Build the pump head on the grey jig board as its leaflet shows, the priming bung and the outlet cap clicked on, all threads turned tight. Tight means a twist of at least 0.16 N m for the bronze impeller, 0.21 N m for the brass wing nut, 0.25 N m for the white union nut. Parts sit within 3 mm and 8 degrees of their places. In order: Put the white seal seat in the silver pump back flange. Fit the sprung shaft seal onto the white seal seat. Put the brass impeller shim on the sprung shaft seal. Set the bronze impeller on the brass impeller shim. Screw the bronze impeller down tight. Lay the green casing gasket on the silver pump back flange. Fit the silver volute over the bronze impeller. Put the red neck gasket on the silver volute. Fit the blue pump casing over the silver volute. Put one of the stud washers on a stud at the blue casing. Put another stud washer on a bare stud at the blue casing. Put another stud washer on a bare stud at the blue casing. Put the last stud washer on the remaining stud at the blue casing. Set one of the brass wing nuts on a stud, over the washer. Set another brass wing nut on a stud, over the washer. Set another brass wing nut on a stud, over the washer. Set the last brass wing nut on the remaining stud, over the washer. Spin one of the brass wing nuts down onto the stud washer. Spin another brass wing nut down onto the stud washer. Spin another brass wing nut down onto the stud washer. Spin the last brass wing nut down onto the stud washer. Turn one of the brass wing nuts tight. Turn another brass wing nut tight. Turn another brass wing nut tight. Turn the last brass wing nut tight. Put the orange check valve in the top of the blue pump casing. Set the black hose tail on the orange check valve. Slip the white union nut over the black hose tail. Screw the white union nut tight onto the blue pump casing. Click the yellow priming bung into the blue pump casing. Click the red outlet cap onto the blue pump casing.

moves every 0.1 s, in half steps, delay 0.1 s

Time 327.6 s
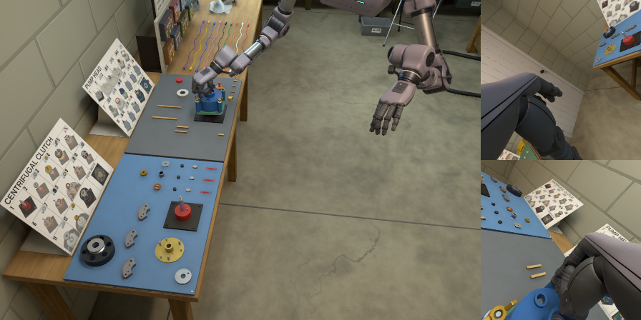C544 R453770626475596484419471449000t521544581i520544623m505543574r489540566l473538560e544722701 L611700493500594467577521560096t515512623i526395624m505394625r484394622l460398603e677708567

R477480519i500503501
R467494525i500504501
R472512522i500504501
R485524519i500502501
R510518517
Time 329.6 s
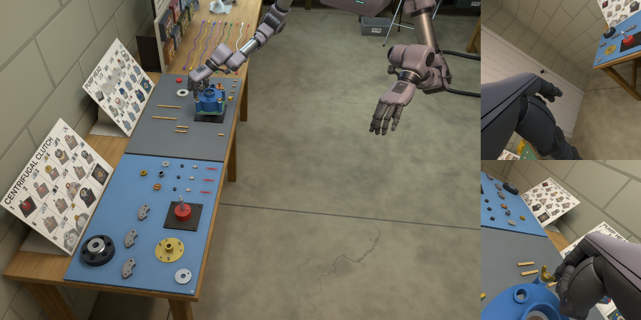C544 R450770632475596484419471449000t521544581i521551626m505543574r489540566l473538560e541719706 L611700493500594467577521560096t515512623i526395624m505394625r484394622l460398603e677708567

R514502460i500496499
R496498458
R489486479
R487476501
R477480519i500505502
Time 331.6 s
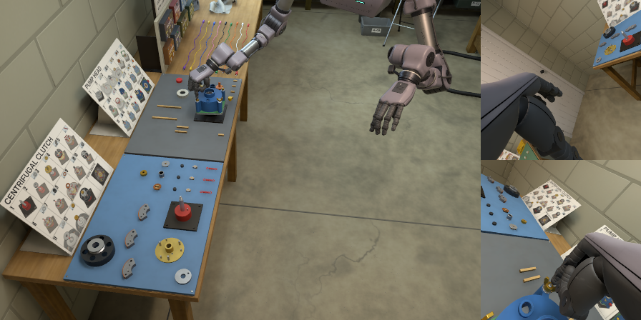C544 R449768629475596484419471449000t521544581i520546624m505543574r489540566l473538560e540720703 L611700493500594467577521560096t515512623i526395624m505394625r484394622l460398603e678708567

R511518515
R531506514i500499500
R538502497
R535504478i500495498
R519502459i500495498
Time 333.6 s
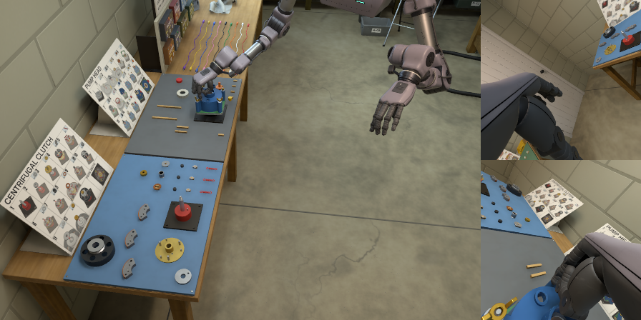C544 R453771626475596484419471449000t521544581i520544623m505543574r489540566l473538560e544722701 L611700493500594467577521560096t515512623i526395624m505394625r484394622l460398603e677708567

R479480519
R467494525i500503501
R470512521i500502501
R485522517
R512520518i500502501
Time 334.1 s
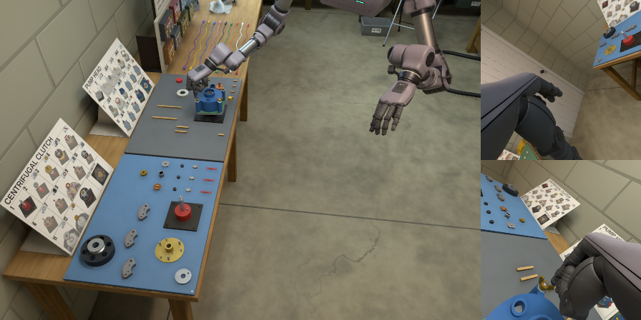C544 R447769630475596484419471449000t521543581i520545624m505543574r489540566l473538560e539720704 L611700493500594467577521560096t515512623i526395624m505394625r484394622l460398603e678708567

R533508515i500502501
R540504498
R535502478
R521500468i500497499
R506500470i500497499
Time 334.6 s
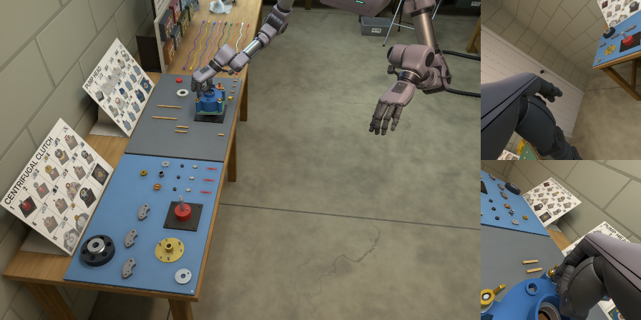C544 R454771630475596485419471449000t521544581i520547625m505543574r489540566l473538560e545721704 L611701493500594467577521560096t515512623i526395624m505394625r484394622l460398603e677708567

R497498481i500500501
hold
hold
R499494498i500503501
R500490500
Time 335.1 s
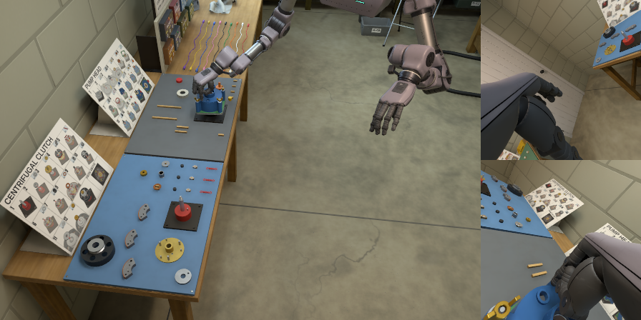C544 R454771627476596485419471449000t521543581i520543623m505543574r489540566l473538560e545722702 L611700493500594467577521560096t515512623i526395624m505394625r484394622l460398603e677708567

R508480502i500504501
R519474505
R547476510
R572478510i500502501
R584488511
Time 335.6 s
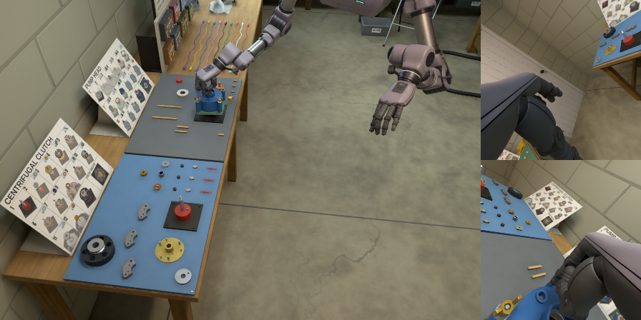C544 R459766628475596484419471449000t521543581i520544623m505543574r489540566l473538560e548721706 L611700493500594467577521560096t515512623i526395624m505394625r484394622l460398603e677708567

R580500510
R558516509i500501501
R530528504
R508524500
R505516497
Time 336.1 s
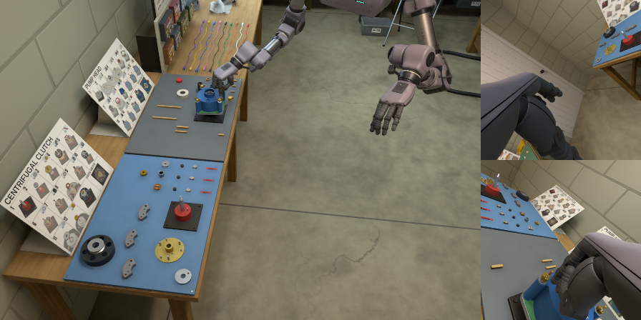C544 R477768631475596484419471449000t521544581i520546624m505543574r489540566l473538560e564722710 L611700493500594467577521560096t515512623i526395624m505394625r484394622l460398603e677708567

R511508488
R518504480
R508500469
R493498463
R487486478
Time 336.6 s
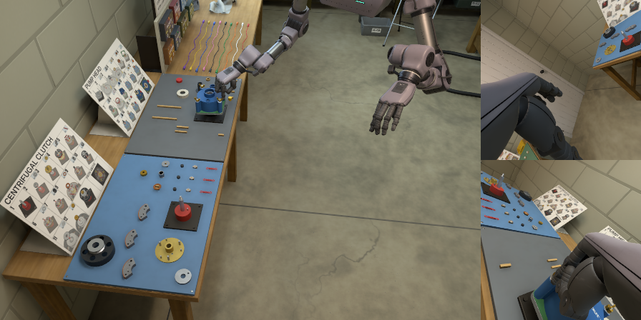C544 R479770627475596485419471449000t521544581i520545624m505543574r489540566l473538560e567723704 L611701493500594467577521560096t515512623i526395624m505394625r484394622l460398603e677708567

R489476503
R479480519
R467494523i500503501
R472512522
R485524519
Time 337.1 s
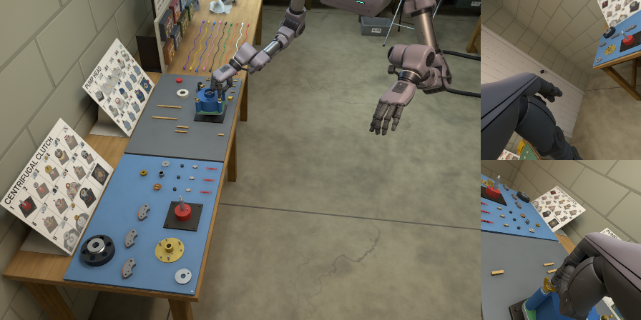C544 R474767627475596484419471449000t521543581i520545624m505543574r489540566l473538560e562723706 L611700493500594467577521560096t515512623i526395624m505394625r484394622l460398603e678708567

R510518517
R531506514
R540502498
R535502478
R516502463
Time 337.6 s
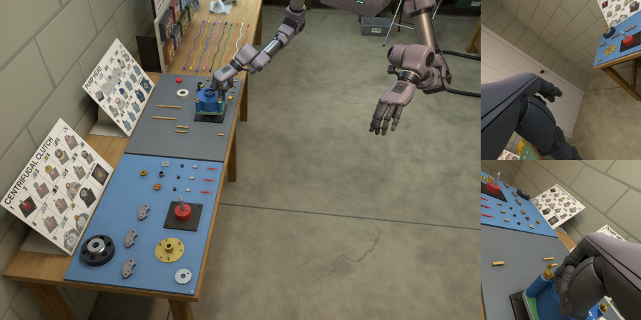C544 R477770631475596484419471449000t521544581i520548625m505543574r489540566l473538560e564722709 L611701493500594467577521560096t515512623i526395624m505394625r484394622l460398603e677708567

R496498460
R488486476i500502501
R487476501i500502501
R477480519i500503501
R467490523i500504502
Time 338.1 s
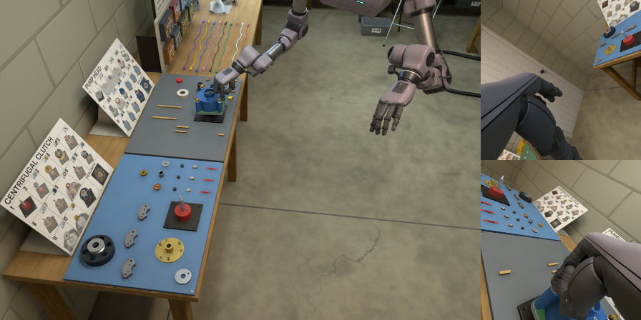C544 R478768625475596484419471449000t521543581i520544624m505543574r489540566l473538560e566724703 L611700493500594467577521560096t515512623i526395624m505394625r484394622l460398603e677708567

R478498515
R492500506i500502501
Ri500499500
Ri500499500
R500502500
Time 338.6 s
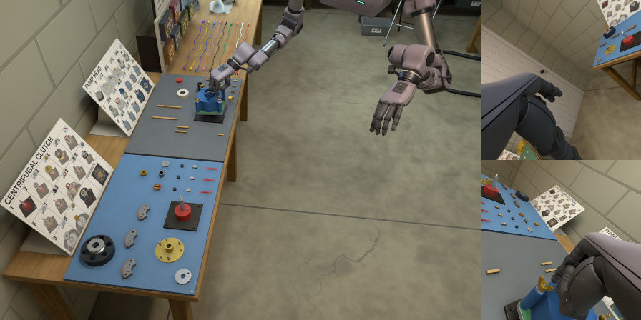C544 R473767628475596484419471449000t521544581i520547625m505543574r489540566l473538560e560723707 L611700493500594467577521560096t515512623i526395624m505394625r484394622l460398603e677708567

R495514505
R493524511
R510516517
R531506514
R540502498
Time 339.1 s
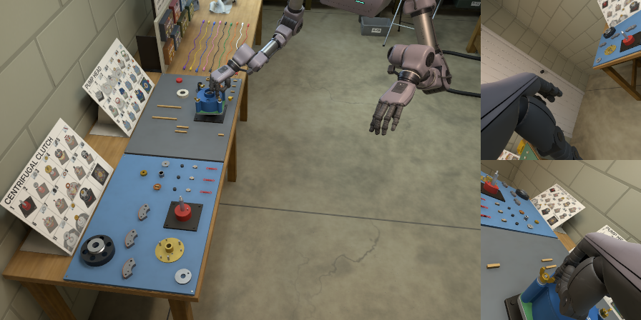C544 R474770631475596484419471449000t521544581i521549625m505543574r489540566l473538560e561722708 L611700493500594467577521560096t515512623i526395624m505394625r484394622l460398603e677708567

R535502478i500497499
R516502463
R496498460
R487486478
R487478501
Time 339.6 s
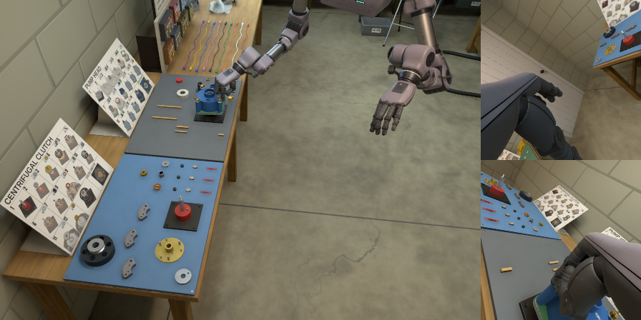C544 R478770624475596484419471449000t521544581i520543623m505543574r489540566l473538560e567724702 L611700493500594467577521560096t515512623i526395624m505394625r484394622l460398603e677708567

R477482517
R467492525i500504501
R469510523
R485524517i500502501
R513518516
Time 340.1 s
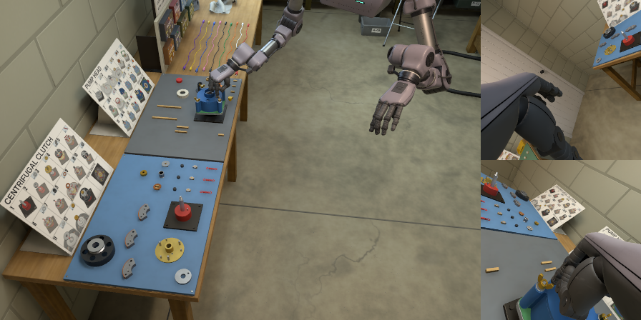C544 R472769629475596484419471449000t521544581i520546624m505543574r489540566l473538560e560723707 L611700493500594467577521560096t515512623i526395624m505394625r484394622l460398603e678708567

R531506514
R539502500
R535502478i500497499
R516502461i500497499
R496498458
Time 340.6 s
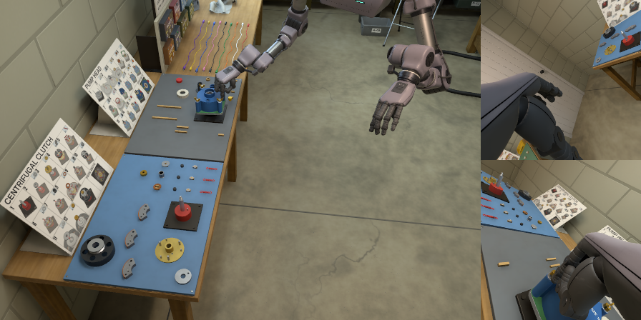C544 R479770628475596485419471449000t521544581i520546624m505543574r489540566l473538560e566723707 L611701493500594467577521560096t515512623i526395624m505394625r484394622l460398603e677708567

R487486478
R487478503
R477482519i500504501
R467492525i500504502
R470510521i500504501
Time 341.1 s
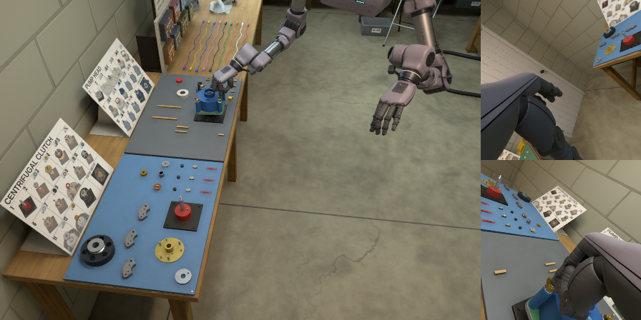C544 R475767627475596484419471449000t521544581i520545624m505543574r489540566l473538560e564723704 L611700493500594467577521560096t515512623i526395624m505394625r484394622l460398603e678708567

R485524517i500502501
R511518515
R531506514i500499500
R540502498i500498499
R535502478i500496499
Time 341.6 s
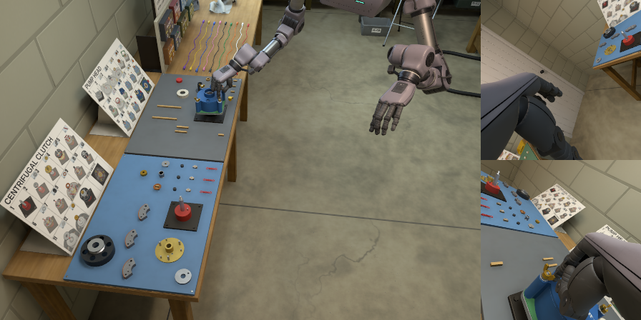C544 R476770631475596484419471449000t521544581i521551626m505543574r489540566l473538560e562722709 L611700493500594467577521560096t515512623i526395624m505394625r484394622l460398603e677708567

R516502461i500497499
R496498458
R487486478
R489478503i500502501
R479480519
